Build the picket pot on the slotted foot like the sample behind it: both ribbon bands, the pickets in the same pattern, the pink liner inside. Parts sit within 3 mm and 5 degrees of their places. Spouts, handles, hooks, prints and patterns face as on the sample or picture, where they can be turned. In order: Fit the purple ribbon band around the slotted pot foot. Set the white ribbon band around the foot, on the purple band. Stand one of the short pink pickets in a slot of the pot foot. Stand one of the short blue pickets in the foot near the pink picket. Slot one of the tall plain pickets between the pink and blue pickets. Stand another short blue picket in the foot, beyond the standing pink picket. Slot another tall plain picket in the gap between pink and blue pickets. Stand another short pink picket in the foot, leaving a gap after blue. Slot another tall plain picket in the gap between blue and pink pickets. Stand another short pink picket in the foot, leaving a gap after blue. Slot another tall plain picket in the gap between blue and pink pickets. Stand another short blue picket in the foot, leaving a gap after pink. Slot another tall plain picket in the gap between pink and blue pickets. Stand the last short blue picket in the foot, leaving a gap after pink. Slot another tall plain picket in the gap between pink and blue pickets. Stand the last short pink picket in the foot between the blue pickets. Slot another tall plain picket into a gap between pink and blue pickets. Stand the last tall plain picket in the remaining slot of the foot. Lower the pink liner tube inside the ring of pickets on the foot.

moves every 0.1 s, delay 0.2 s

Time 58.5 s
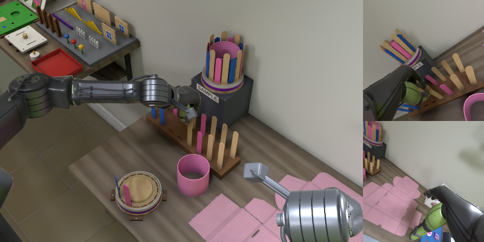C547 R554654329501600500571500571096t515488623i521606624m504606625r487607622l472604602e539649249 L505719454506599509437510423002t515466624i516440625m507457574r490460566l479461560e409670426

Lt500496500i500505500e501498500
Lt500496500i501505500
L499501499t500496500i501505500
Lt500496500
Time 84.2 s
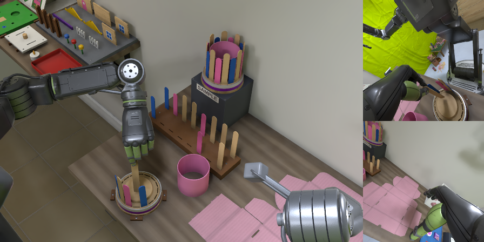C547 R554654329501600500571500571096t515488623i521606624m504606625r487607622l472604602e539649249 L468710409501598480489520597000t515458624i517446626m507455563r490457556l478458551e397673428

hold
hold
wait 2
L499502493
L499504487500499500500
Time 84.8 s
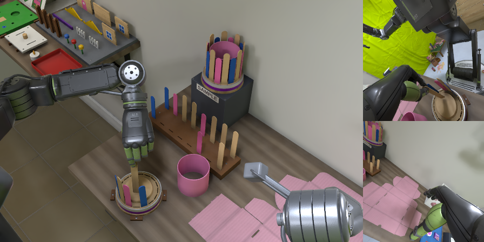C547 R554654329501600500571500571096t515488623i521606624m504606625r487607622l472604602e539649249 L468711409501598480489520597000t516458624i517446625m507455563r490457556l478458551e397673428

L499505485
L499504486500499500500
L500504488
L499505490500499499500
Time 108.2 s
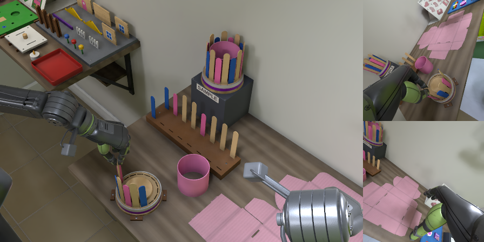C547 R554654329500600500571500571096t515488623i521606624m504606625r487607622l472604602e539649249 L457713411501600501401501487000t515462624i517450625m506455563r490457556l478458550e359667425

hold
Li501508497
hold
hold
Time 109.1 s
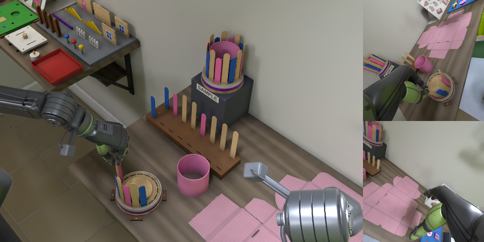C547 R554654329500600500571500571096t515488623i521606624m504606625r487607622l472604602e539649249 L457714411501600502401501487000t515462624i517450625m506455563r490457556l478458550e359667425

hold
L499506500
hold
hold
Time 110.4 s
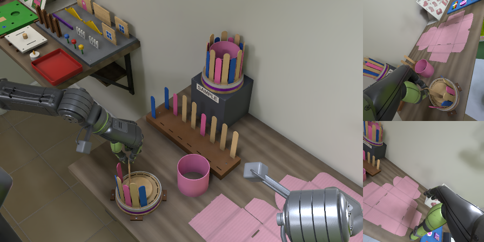C547 R554654329500600500571500571096t515488623i521606624m504606625r487607622l472604602e539649249 L467711411499600501401499488000t515462624i517450625m506455563r490457556l478458550e371669429

Le502501500
L499501500
hold
hold
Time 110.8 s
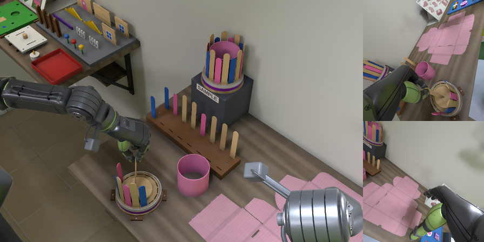C547 R554654329500600500571500571096t515488623i521606624m504606625r487607622l472604602e539649249 L470710411498600501401498489000t515462624i517450625m506455563r490457556l478458550e374669429

hold
hold
L492502500
L485503500
L482503500
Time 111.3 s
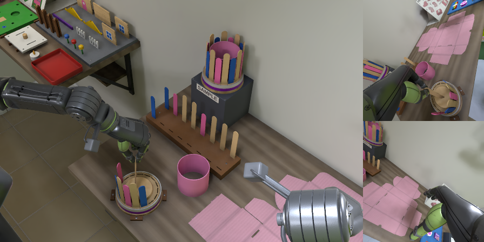C547 R554654329500600500571500571096t515488623i521606624m504606625r487607622l472604602e539649249 L469711411498600501401498489000t515462624i517450625m506455563r490457556l478458550e372669429

L484503500
L485503500
L487504500
L489504500
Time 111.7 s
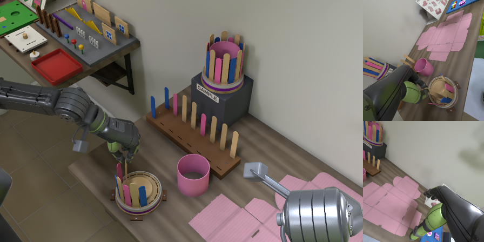C547 R554654329500600500571500571096t515488623i521606624m504606625r487607622l472604602e539649249 L462712412498600501401498489000t515462624i517450625m506455563r490457556l478458550e365668427

L491503500
L494503500
L496504500
hold
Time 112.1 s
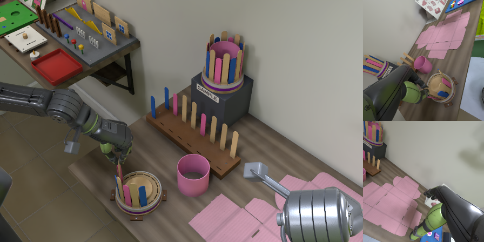C547 R554654329500600500571500571096t515488623i521606624m504606625r487607622l472604602e539649249 L458713412498600501401498489000t515462624i517450625m506455563r490457556l478458550e361667426

hold
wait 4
L499502499
L500505500
L500507501
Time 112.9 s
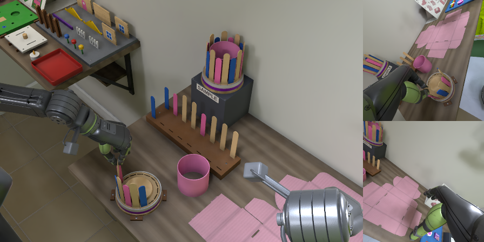C547 R554654329500600500571500571096t515488623i521606624m504606625r487607622l472604602e539649249 L458714412498600501401498489000t515462624i517450625m506455563r490457556l478458550e360667426

L500505501
hold
hold
L493502499500500495500
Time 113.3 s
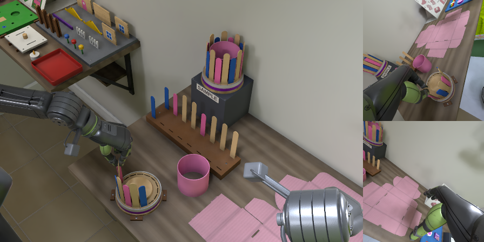C547 R554654329500600500571500571096t515488623i521606624m504606625r487607622l472604602e539649249 L458715412498600501401498489000t515462624i517450625m506455563r490457556l478458550e361668426

L487503498500500490500
L489506498
L495509499500500497500
L499511500
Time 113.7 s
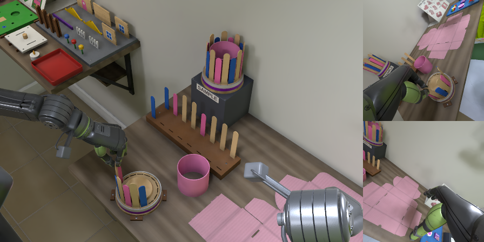C547 R554654329500600500571500571096t515488623i521606624m504606625r487607622l472604602e539649249 L455716412507600501401507489000t515462624i517450625m506455563r490457556l478458550e353666423

L499513500
L499511499
L499509499
hold
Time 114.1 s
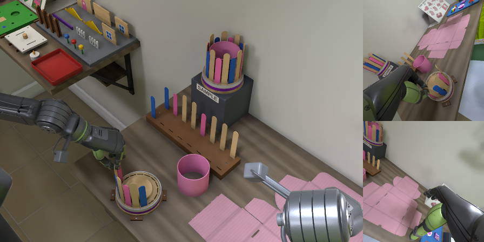C547 R554654329500600500571500571096t515488623i521606624m504606625r487607622l472604602e539649249 L455719412508600501401508489000t515462624i517450625m506455563r490457556l478458550e353667423

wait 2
Lt501494498i501504499
Lt499500500i500499500
Lt500502500i500498501
Lt500504500i499496501
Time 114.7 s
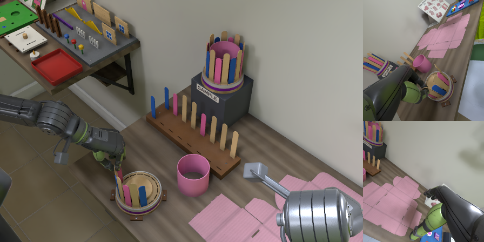C547 R554654329500600500571500571096t515488623i521606624m504606625r487607622l472604602e539649249 L455720412508600501401508489000t515462624i517449626m506455563r490457556l478458550e353667423

Lt501510500i498486500m500501503r500501502l500501501
Lt501512500i498483500m500501507r500504504l500501503
Lt500506500i499490499m500501507r500501505l501502506
L500500500t500499500i500497500m500500503r500501503
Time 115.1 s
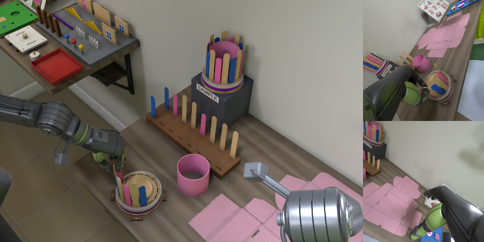C547 R554654329500600500571500571096t515488623i521606624m504606625r487607622l472604602e539649249 L455721412507600501401507489008t515471624i516439626m506456566r490458557l478459552e353668423

Li500502500m500500502r500499505l500501502
Lt500497500m500500502l500500502
L500495499
L499486499m500500502r500500502
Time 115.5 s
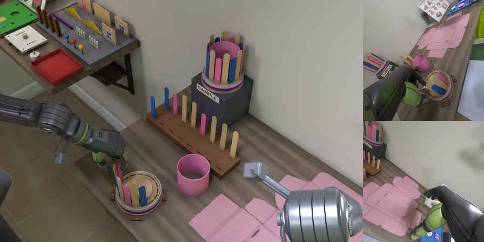C547 R554654329500600500571500571096t515488623i521606624m504606625r487607622l472604602e539649249 L455721412507600501401508489009t515470624i515436626m506456570r490459563l478461556e353668423

L504478504500499500500m500500502l500500502
L513474511500496500500m500500502r500501501
L526479522500492500500m500500502r500501501
L537491531500488500500l501500501e537507512
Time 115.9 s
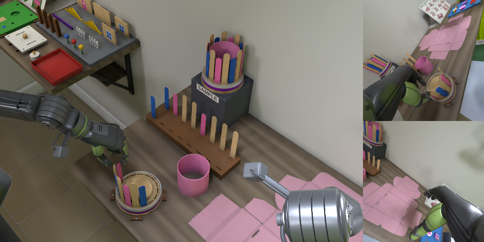C547 R554654329500600500571500571096t515488623i521606624m504606625r487607622l472604602e539649249 L457712414508600501401508486008t515470624i515436626m506457573r490459565l478461559e355666424

L545499537501485499500e545510511
L546502539501483499500e546509509
L546502539501482499500
L546502538501482499500
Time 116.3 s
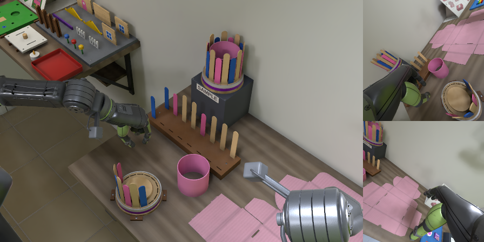C547 R554654329500600500571500571096t515488623i521606624m504606625r487607622l472604602e539649249 L473710427508600503405508470008t515470624i515436626m506457574r490460566l479461559e368669428

L546502539501482499500
L546502539501482499500
L546502539502482499500
L546502539502482499500e557494489
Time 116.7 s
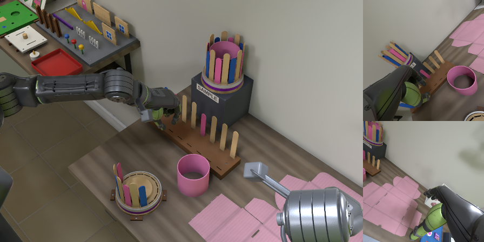C547 R554654329500600500571500571096t515488623i521606624m504606625r487607622l472604602e539649249 L495710446507600505418508443008t515470624i515436626m506457574r490460566l479461560e395672429

L542506536502483499500
L536513531502486499500
L523521520502491499500
L509522509501495500500
